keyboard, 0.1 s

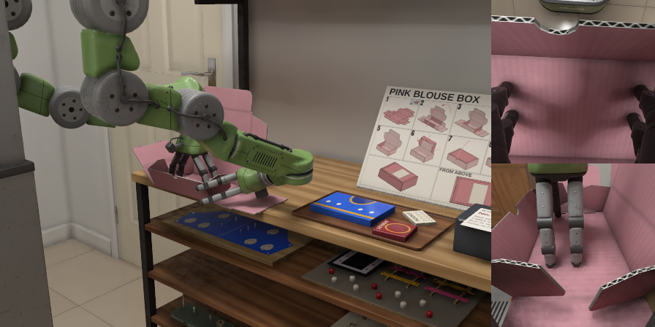R -62 458 1388, -70 37 61, 65 -2 76, 126, tips 18 -102 127, 18 106 126, -18 102 129, -18 -102 129. L -152 472 1445, 1 100 1, -77 0 64, 126, tips 18 75 146, 18 -74 147, -18 -74 147, -18 74 146. Base. Camera 1266, 0 28 96, 100 1 0

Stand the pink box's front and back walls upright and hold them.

R> index 0 -2 0 L> x9
